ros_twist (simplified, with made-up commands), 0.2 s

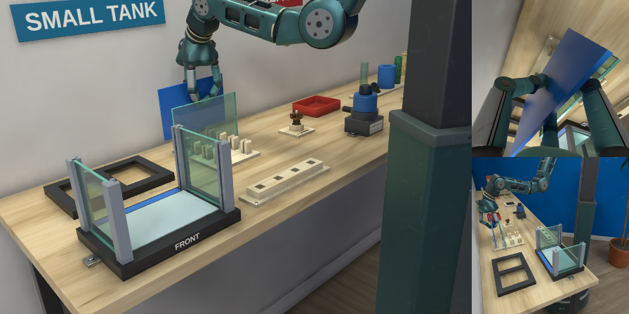R 415 349 966, 0 0 -100, -84 -54 0, 0, tips 0 -12 149, 5 3 147, -6 3 147. Base. Camera -608 411 1238, 92 -12 -38, -16 -99 -6

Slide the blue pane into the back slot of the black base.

twist: {linear: {x: -0.080, y: 0.066, z: 0.183}, angular: {x: 0.00, y: 0.00, z: 0.00}}
gripper: {position: 0.020}
thumb: {thumb_x: 0.000, thumb_y: 0.000, thumb_z: 0.000}
index: {index_x: 0.000, index_y: 0.000, index_z: 0.000}
middle: {middle_x: 0.000, middle_y: 0.000, middle_z: 0.000}
cmd_vel: {linear: {x: 0.000, y: 0.000}, angular: {z: 0.00}}
